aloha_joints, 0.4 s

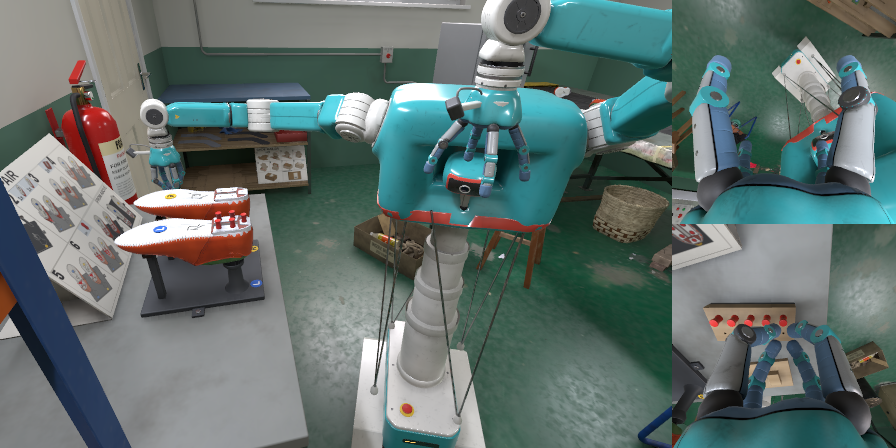R joints -48 69 59 63 -102 96 -26, 24 -823 80, 0 0 -100, -85 52 0, 14, tips 0 -14 123, 14 0 123, 0 14 123, -13 0 123. L joints 121 23 -70 82 -61 97 -2, 350 -56 326, 0 0 -100, 0 -100 0, 126, tips 0 73 123, 73 0 123, 0 -73 123, -73 0 123. Torso joints 409. Base. Camera 911 -198 535, -85 -12 -51, -16 99 2
[2.113, 0.401, -1.218, 1.424, -1.070, 1.698, -0.034, 1.00, 0.000, 0.073, 0.123, 0.073, 0.000, 0.123, 0.000, -0.073, 0.123, -0.073, 0.000, 0.123, -0.843, 1.199, 1.026, 1.092, -1.784, 1.667, -0.447, 0.11, 0.000, -0.014, 0.123, 0.014, 0.000, 0.123, 0.000, 0.014, 0.123, -0.013, 0.000, 0.123, 0.409, 0.000, 0.000, 0.000]

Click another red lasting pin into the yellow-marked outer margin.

[2.113, 0.401, -1.219, 1.423, -1.070, 1.699, -0.034, 1.00, 0.000, 0.073, 0.123, 0.073, 0.000, 0.123, 0.000, -0.073, 0.123, -0.073, 0.000, 0.123, -0.833, 1.188, 1.003, 1.099, -1.793, 1.645, -0.448, 0.11, 0.000, -0.014, 0.123, 0.013, 0.000, 0.124, 0.000, 0.014, 0.123, -0.013, 0.000, 0.123, 0.409, 0.000, 0.000, 0.000]
